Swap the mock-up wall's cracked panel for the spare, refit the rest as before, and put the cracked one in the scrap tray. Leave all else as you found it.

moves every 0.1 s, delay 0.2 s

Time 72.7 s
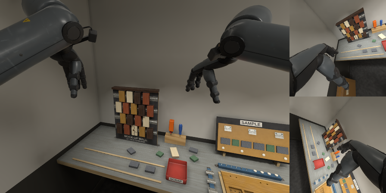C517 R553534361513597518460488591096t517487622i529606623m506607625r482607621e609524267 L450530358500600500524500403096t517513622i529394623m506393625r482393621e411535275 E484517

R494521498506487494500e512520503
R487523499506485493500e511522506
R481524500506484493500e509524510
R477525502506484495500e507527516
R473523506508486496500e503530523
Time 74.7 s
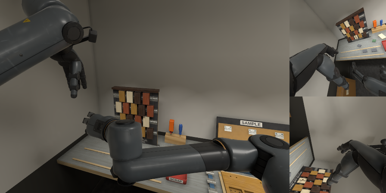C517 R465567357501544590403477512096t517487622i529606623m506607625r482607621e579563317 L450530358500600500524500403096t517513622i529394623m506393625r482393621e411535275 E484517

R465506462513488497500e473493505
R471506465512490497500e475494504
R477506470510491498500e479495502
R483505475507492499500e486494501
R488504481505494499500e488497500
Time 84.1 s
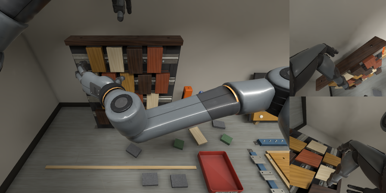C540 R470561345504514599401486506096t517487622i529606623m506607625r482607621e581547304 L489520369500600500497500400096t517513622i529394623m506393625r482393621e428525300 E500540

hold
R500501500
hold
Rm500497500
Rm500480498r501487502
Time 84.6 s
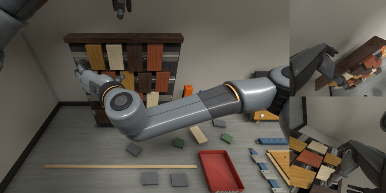C540 R470560345504514599401486506096t517487622i529606623m506607625r482607621e581547304 L489519369500600500497500400096t517513622i529394623m506393625r482393621e428525300 E500540

Rm500453484r503461495
Ri500499500m500445461r505440469
Rm500462456r503450451
Rm500485469r501477455
Rr500495476
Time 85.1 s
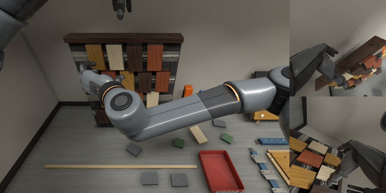C540 R470560345504514599401486506078t517487622i529605624m506559607r486564613e581547304 L489520369500600500497500400096t517513622i529394623m506393625r482393621e428525300 E500540

Rm500499496
Rt500501500i500497501r500500497 Lt500499500i500501500m500501500r500501500
R496498504t500506502i499488502m500500499 L499505504t500494502i499506501m500507500r501507500
R490496510500499500500t500512502i498484501 L498512511500499500500t500489501i499508501m500512500r501512500
R486496514t500514501i499487500 L496521518500498499500t500491501i499507501m500512500r501511500
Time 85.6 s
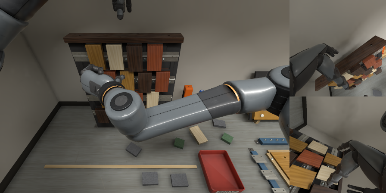C540 R470560345504514599401486506070t517487622i529604624m506544576r487540568e581547304 L489520369500600500497500400096t517512622i529395624m506393625r482393621e428525300 E500540

R484496515500499500500t500511500i499490500 L495527521i499506500m500505500r500505500
R484495516500498500500t500509499 L495528517500499500500i500501500r500503500
R485494515t500504500i500493500r500500499 L498523508t500489501i500506501m500503500
R486494513t500501500i500500499 L500517502t500499500i500501500m500501500r500501500
R487494512501498500500t500503500i500499500e490497502 L500515499t500491501i500505500m500503500
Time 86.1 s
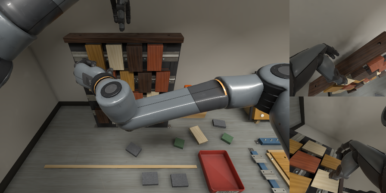C540 R463558352502514599401486504043t517504624i527585625m506544575r487540567e575546305 L487531377501600500499500400080t517502624i528405625m506405625r483406621e427531301 E500540

R491496508t500515499i499489499m500500498r500500498e494497501 L500514499t500503499i500500499m500499500
R496499504t500502500i500501500m500499500r500500501e496497500 L500514500
Rt500498500m500500501r500500501 L500510500i500498500m500499500
R501500500t500495500m500500501
Ri500502500 Lt500501500
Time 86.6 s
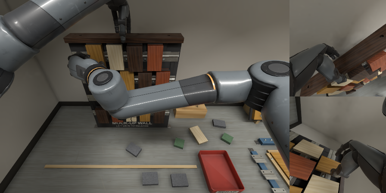C540 R457555357500513599401486502029t517514623i526577625m506544574r487540566e571545307 L487540378501600500499500400073t517497624i528408625m506407625r483407621e424536302 E500540

hold
Lt500497500i500501500m500501500r500501500
Lt500493500i500504500m500505500r500505500
Li500504500
Lt500494500i500505500m500505500r500505500
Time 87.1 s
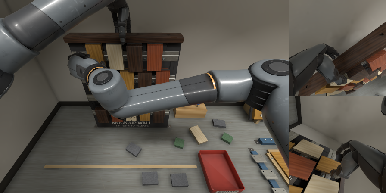C540 R458555357500513599401486502037t517509623i527583625m506544575r487540567e570545307 L487540378501600500499500400076t517499623i528407625m506407625r483407621e424536302 E500540

Lt500494500i500505500m500505500r500505500
Lt500495500i500505500m500505500r500505500
Lt500500501i500505500m500505500r500505500
Lt500501500i500505500m500505500r500505500
Li500505500m500505500r500505500
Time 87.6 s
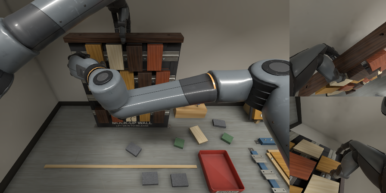C540 R458555357500513599401486502037t517509623i527583625m506544575r487540567e571545307 L487540378501600500499500400059t517490623i527415625m506415625r484415621e424536302 E500540

Lt500501500i500505500m500505500r500505500
Li500501500m500499500r500501500
Lt500490500i500503500m500501500r500501500
Lt501479498i499508499m500504499r500502500
Lt502471496i499514498m500508498r500504500
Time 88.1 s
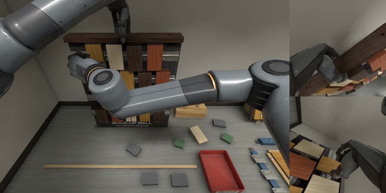C540 R458555357500513599401486502037t517509623i527583625m506544575r487540567e571545306 L487540378501600500499500400056t517493624i527420625m506419625r484420621e424536301 E500540

Lm500508498r500504499
L500496501t502472495i499516497m500510498
L500492500
L501488499
L501487499
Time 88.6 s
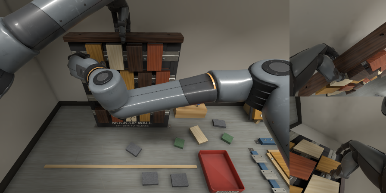C540 R458555357500513599401486502037t517509623i527583625m506544575r487540567e571545306 L487540378501600500499500400052t517489624i526421625m506420624r484420621e424536302 E500540

L500483499
L500479499e506486498
L500478499
L500479499
L500485499
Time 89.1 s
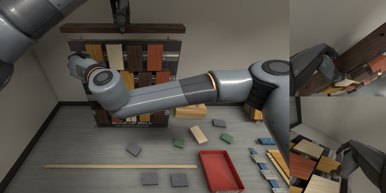C540 R458555357500513599401486502037t517509623i527583625m506544575r487540567e571545306 L487531378501600500499500400052t517489624i526421625m506420624r484420621e427532301 E500540

hold
hold
hold
R500500504
R500500509
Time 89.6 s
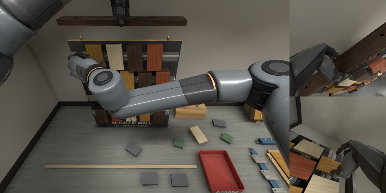C540 R458555357500513599401486502037t517509623i527583625m506544575r487540567e571545306 L487527378501600500499500400052t517489624i526421625m506420624r484420621e429528301 E500540

R500499510
R500499510
R500500512
R500500514
R500500513
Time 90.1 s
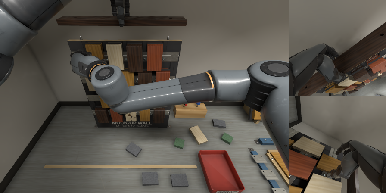C540 R458555362500513599401486502037t517509623i527583625m506544575r487540567e570545306 L487527378501600500499500400052t517489624i526421625m506420624r484420621e429528301 E500540

R501500512
R501500510
R500499508
hold
hold
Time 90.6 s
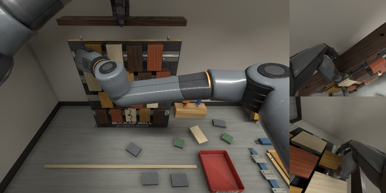C540 R458556369500514599401486502038t517509623i527583625m506544575r487540567e570547307 L487527378501600500499500400052t517489624i526421625m506420624r484420621e429528301 E500540

hold
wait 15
Rt500503500i500497500
Rt500506500i500495500
Ri500495500
Rt500500501i500499500
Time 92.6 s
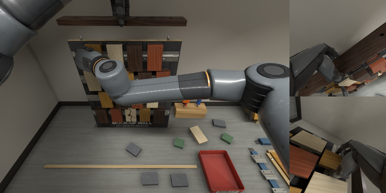C540 R458555370500513599401486502036t517511623i527582625m506544575r487540567e569547307 L487527378501600500499500400052t517489624i526421625m506420624r484420621e429528301 E500540

Rt500507500i499492500m500500498r500500499
Rt501515498i499485498m500500497r500500497 Lt503472495i499515498r500504500
R501498499t501520497i498481497m500500497
R501494499t502519497m500500497r500500497
R500490499t502521497i498479496m500500497r500500497
R500488499t503520497m500500497r500500497
R500488499m500500497r500500497
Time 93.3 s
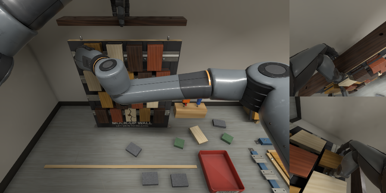C540 R458554370500513599401486502031t516514623i527579625m506544571r487540563e570546307 L487527378501600500499500400052t517489624i527421625m506420625r484420621e429528301 E500540

R500491499e499491499
R500494497m500500497r500501497
R500497487
R500499474499500500500m500500497r500501498
R498505462496500500500
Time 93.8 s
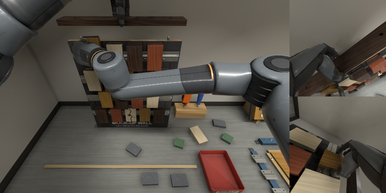C540 R458550369500514599401486502031t515514624i526579625m506544567r487541558e570542306 L487527378501600500499500400052t517489624i527421625m506420625r484420621e429528301 E500540

R494514456492501500500e496499501
R489528458486501500500t504521497m500501499r500501499e488501502
R485540464481500500500e485507503
R483547468478500500500e484514504
R483548469476500500500e482516503
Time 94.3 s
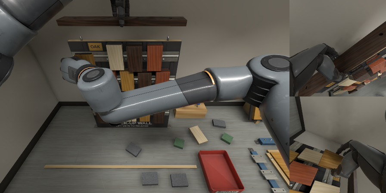C540 R454559349500530596401486504032t516514624i526579625m506544564r486542557e568542307 L487527378501600500499500400052t517489624i527421625m506420625r484420621e429528301 E500540

R483548468476500500500e481517502
R483547469477500500500
R483548469477500500500
R483548470477499500500
R483549471476499500500
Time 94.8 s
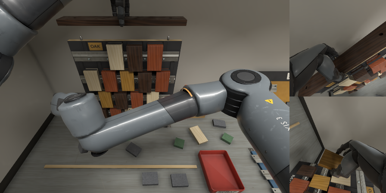C540 R445588331500567574401489510032t516514624i526579625m506545564r486543556e558551308 L487527378501600500499500400052t517489624i527421625m506420625r484420621e429528301 E500540

R483549470476500500500e484526496
R483549470477500500500e485525495
R483549470477500501500e484527493
R483550471477500501500e487527492
R484550471477500500500e485527490 Lt501472495
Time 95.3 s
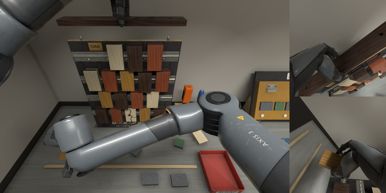C540 R435616314500593537401495513032t516514624i526579625m506545564r486543556e549566306 L487527378501600500499500400052t517489624i527421625m506420625r484420621e429528301 E500540

R484550471477500500500
R484549472478500500500
R487546478482500501500
R491542485488499501500
R496535492494500501500e489510492
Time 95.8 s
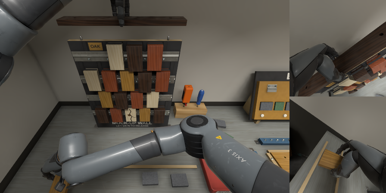C540 R426644297500600495401501514032t516514624i526579625m506545564r486543556e540581300 L487527378501600500499500400052t517489624i527421625m506420625r484420621e429528301 E500540

R499526497498500500500e491499497
R500514500e495498499
Rt505521497e499499500
hold
hold
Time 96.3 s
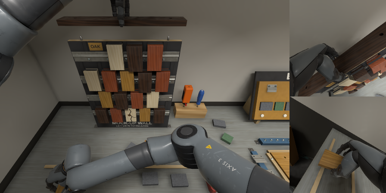C540 R424659294500599487401502514032t516514624i526579625m506545564r486543556e535586296 L487527378501600500499500400052t517489624i527421625m506420625r484420621e429528301 E500540

R501506500
R501512500
R500511500500501501500
R499508500
R500508500500500500500
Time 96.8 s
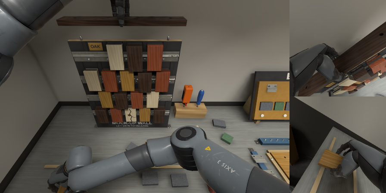C540 R424662294499599487401501514032t518513624i526579625m506545564r486543556e534587295 L487527378501600500499500400052t517489624i527421625m506420625r484420621e429528301 E500540

R500506499
R500503499
hold
hold
Rt501511499i499489499
R501500500t499500500i500499500
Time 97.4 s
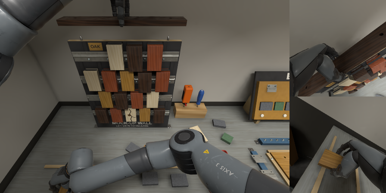C540 R424665294499599487401501514032t518513624i526579625m506545564r486543556e534589294 L487527378501600500499500400052t517489624i527421625m506420625r484420621e429528301 E500540

Rt500499500i500501500
Rt500499500i500501500
R500499500t501498500i500502500
R500496500t500498500i500502500
R500486500t500498500i500502500
R502475501m500499503r500499502
R507464504504500500500m500500506r500498506e512481514
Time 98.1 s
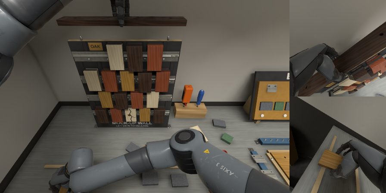C540 R424664294499599487401501514037t517510624i527582625m506545564r486543556e534589294 L487527378501600500499500400052t517489624i527421625m506420625r484420621e429528301 E500540

R514457509509500500500m500500506r500497507
R524453516515500499500m500500506r500499506
R532452521520500499500m500500505r500500504
R535452523522500500500m500500504r500500503
R535452524522500500500r500500502
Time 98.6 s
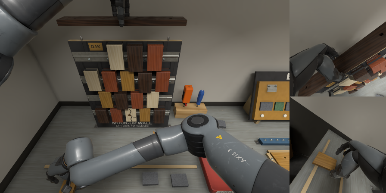C540 R430645299499600500401499514039t517509624i527584625m506544570r487540564e543579302 L487527378501600500499500400052t517489624i527421625m506420625r484420621e429528301 E500540

R535453524522500499500e533468509
R535453524522500499500
R534454524522500499500
R535454524523500499500
R535454525523500499500
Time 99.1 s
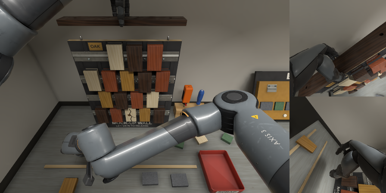C540 R449618313499591541401493513039t517509624i527584625m506544574r487540567e562564307 L487527378501600500499500400052t517489624i527421625m506420625r484420621e429528301 E500540

R535454525522500499500e535474494
R535454525522500500500e533475489
R535455525523501500500e534479487
R534455525523501499500
R534455525522500499500
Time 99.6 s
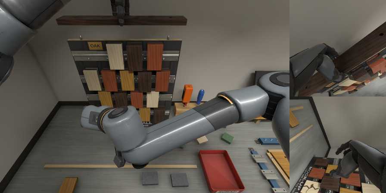C540 R468591328499567575401489509039t517509624i527584625m506544574r487540567e581550304 L487526378501600500499500400052t517489624i527421625m506420625r484420621e429528301 E500540

R534455526522500500500
R534456527522501500500e533490478
R531460532520501500500e526493480
R526467537517500500500e520497483
R515482535510500500500
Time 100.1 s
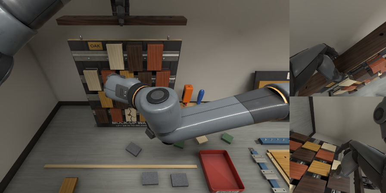C540 R487565343500530595401486504039t517509624i527584625m506544574r487540567e600543294 L487526378501600500499500400052t517489624i527421625m506420625r484420621e429528301 E500540

R505493531504500500500
R499498524
R499500517
R500500513
R500500511
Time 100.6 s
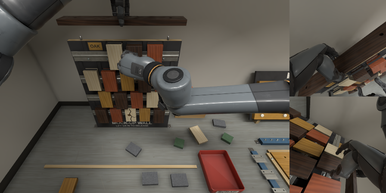C540 R495555360500514599401486502039t517509624i527584625m506544574r487540567e605543290 L487527378501600500499500400052t517489624i527421625m506420625r484420621e429528301 E500540

R500500510
R500500508
hold
hold
R500499499 Lt501472495i499515498m500509499
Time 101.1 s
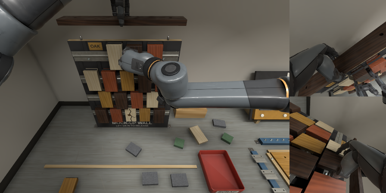C540 R495555367500514599401486502039t517509624i527583625m506544574r487540567e603545292 L487527378501600500499500400052t517489624i527421625m506420625r484420621e429528301 E500540

hold
hold
hold
hold
hold
hold
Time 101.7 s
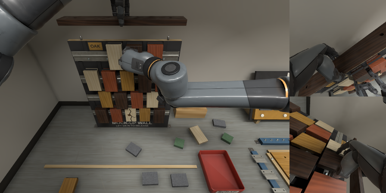C540 R495555367500514599401486502039t517509624i527583625m506544574r487540567e603545292 L487527378501600500499500400052t516489624i527421625m506420625r484420621e429528301 E500540

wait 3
Rt500504500i500495500
hold
Ri500495500
Rt500499500i500499500
Rt500506500i499493499m500500499r500500499
Rt501514499i499486498m500500497r500500497
Rt501520497i499481496
Rm500500497r500500497
R500497499t502521497i499480496m500500497r500500497
R500493499m500500497r500500497
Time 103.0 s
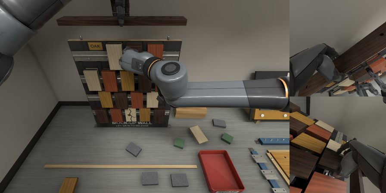C540 R495555367500514599401486502033t517512624i526578625m506544572r487540564e603545292 L487527378501600500499500400052t516489624i527421625m506420625r484420621e429528301 E500540

R500489499m500500497r500500497
R500487499
R500488499m500500497r500501497e500488498
R500492500e499491499
R500496494m500500497
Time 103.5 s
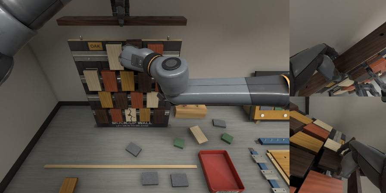C540 R495552367500514599401486502032t516512623i526578625m506544568r487540560e603542291 L487527378501600500499500400052t516489624i527421625m506420625r484420621e429528301 E500540

R500498482i498480496r500501499
R499501469499500500500
R496507460496500500500
R490518458490500500500
R483532462484500500500e489496508
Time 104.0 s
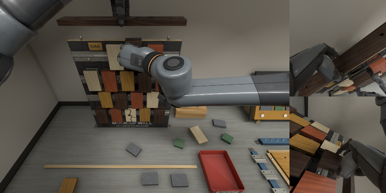C540 R494550360500515599401486502032t516512623i526578625m506544564r487542557e605539289 L487527378501600500499500400052t516489624i527421625m506420625r484420621e429528301 E500540

R477542467480500500500
R476545472478500499500
R476546472477500499500
R477546472478500500500e476509516 Lt503472495i499515497r499504499
R477546471478500500500t504521497m500501499r500501499
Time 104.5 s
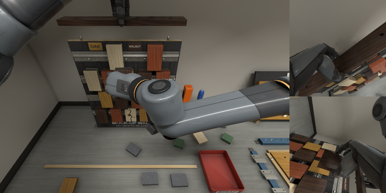C540 R485569341500543590401487506032t516512623i526578625m506544564r487542557e598540294 L487527378501600500499500400052t516489624i527421625m506420625r484420621e429528301 E500540

R477546472478500500500
R476546473478500500500
R476546473477500501500e476520511
R477547473477500501500
R477547473478500500500
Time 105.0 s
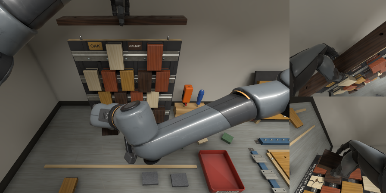C540 R472596325500576564401491511033t516512623i526578625m506545563r486543556e584548303 L487526378501600500499500400052t517489624i527421625m506420625r484420621e429528301 E500540

R477547473478500500500
R477546473478500501500
R476548473478500501500e477526501
R476548474478499500500e475526499
R478547476479499500500e476529496
